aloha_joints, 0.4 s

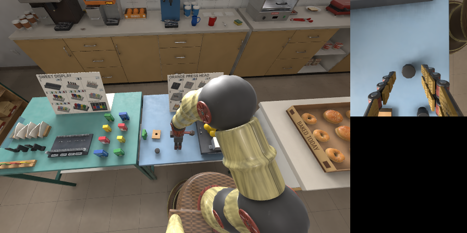R joints -30 3 47 109 0 20 -65, 379 199 67, 0 0 -100, -100 -7 0, 56. Torso joints 252. Base. Camera 45 198 929, 53 3 -84, 6 -100 0
[-0.516, 0.051, 0.823, 1.903, 0.006, 0.355, -1.132, 0.42, 0.252, 0.000, 0.000, 0.000]

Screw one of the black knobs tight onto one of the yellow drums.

[-0.524, 0.098, 0.846, 1.873, 0.005, 0.317, -1.114, 0.42, 0.252, 0.000, 0.000, 0.000]
